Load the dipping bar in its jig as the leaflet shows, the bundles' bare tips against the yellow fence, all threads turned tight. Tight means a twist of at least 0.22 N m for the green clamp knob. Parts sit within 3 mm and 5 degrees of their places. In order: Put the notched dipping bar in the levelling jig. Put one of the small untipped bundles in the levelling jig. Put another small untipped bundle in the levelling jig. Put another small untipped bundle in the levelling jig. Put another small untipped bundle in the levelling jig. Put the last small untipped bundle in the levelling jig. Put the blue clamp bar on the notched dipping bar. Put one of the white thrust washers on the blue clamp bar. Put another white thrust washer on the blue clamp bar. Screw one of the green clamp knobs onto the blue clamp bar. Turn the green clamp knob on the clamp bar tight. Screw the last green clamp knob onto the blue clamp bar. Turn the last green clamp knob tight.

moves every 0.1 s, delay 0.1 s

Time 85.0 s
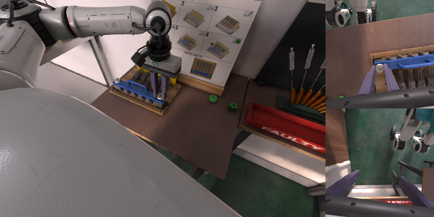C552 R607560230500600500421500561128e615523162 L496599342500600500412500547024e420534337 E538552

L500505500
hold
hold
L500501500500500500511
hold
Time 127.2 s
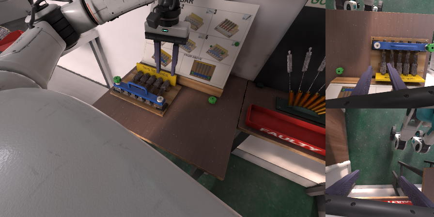C552 R607562230500600500421500561128e614524161 L504583359499600499404499529045e432536340 E538552

L551499491500499499500
L551500491
L551501492501499499500
L551501492
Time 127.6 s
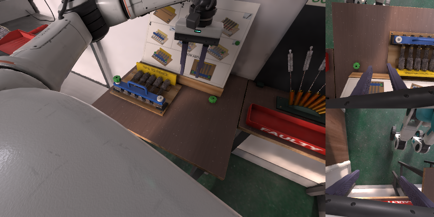C552 R607562230500600500421500561128e614524161 L526582355499600499404499528045e452531341 E538552

L550503491500499499500
L546512492
L540524494501499500500
L527536496
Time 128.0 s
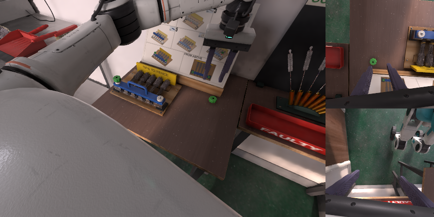C552 R607562230500600500421500561128e614524161 L547586352499600499404499527045e473531337 E538552

L514544498501499499500
L504538500
L501527500
L500514500
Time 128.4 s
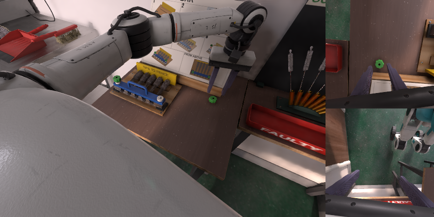C552 R607562230500600500421500561128e614524161 L553602351499600500403499525045e480538334 E538552

hold
hold
hold
L500510501500498499500
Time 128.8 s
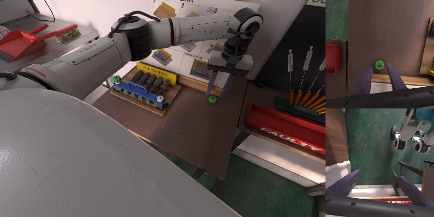C552 R607562230500600500421500561128e614524161 L553604351499600500403499525045e480540335 E538552

L500519500500497499500
L500522500500498500500
L500518500500499500500
L500510500
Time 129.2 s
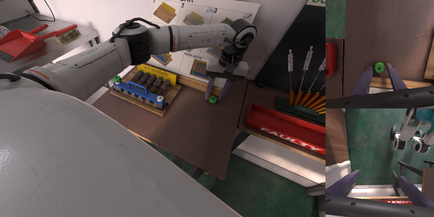C552 R607562230500600500421500561128e614524161 L553612351500600500403500522045e479543334 E538552

L500504500
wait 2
L500500500500500500460
L500500500500500500460
L500500500500500500460
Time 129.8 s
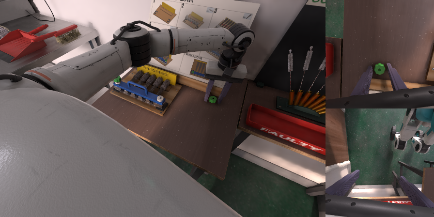C552 R607562230500600500421500561128e614524161 L553614351500600500403500522045e480544334 E538552

hold
L500500500500500500467
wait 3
L500489500
L500476500500498500500
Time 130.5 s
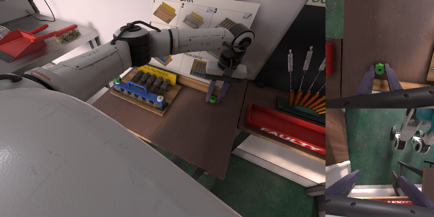C552 R607562230500600500421500561128e614524161 L553614351500600500403500522032e480544334 E538552

L499466500500489500500
L497462500499479500500
L491463499499474500500
L483468497500472501500
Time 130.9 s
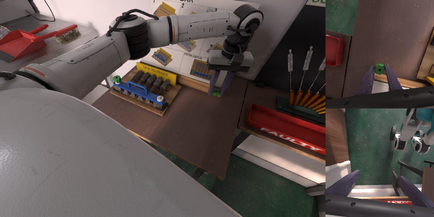C552 R607562230500600500421500561128e614524161 L552600351500600500400500506032e479538335 E538552

L473478496500471501500
L466488495499471500500
L463495495499471500500
L461499494499471501500
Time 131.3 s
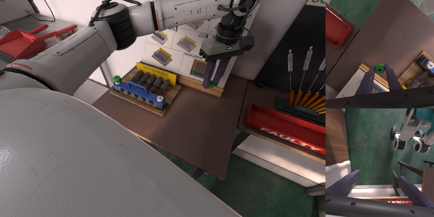C552 R607562230500600500421500561128e614524161 L542590349501600500407501463032e467535339 E538552

L461500494499471501500
L462501495499471500500
L462501495499470500500
L462500494499470501500
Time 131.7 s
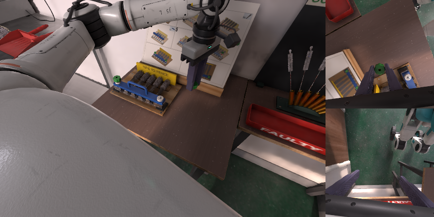C552 R607562230500600500421500561128e614524161 L525590347501600500432501427032e450536342 E538552

L462500494499471501500
L462501494499471501500
L462503495499471501500
L464506495500472501500
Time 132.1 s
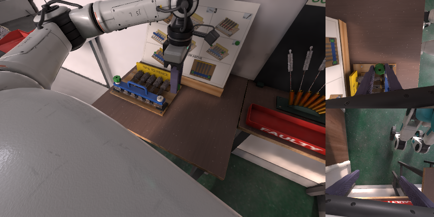C552 R607562230500600500421500561128e614524161 L508590344501600500470500404032e434537340 E538552

L473511496500479500500
L483513498500487500500
L492509499
L498503500
